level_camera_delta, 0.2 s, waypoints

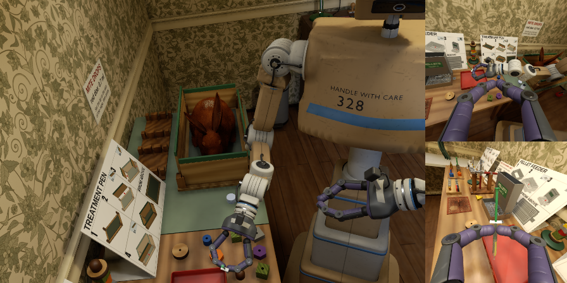R -66 792 484, -42 40 -81, -91 -16 39, 1, tips 0 -10 130, 0 8 131. L 174 590 511, -84 42 36, 29 -22 93, 0, tips 0 7 146, 0 -7 146. Base. Camera 984, -7 61 79, 99 12 0

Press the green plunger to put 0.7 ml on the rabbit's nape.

R557469493473454492499t500506496i500491495 L498488490500500500500t500497499i500503499 B500500500
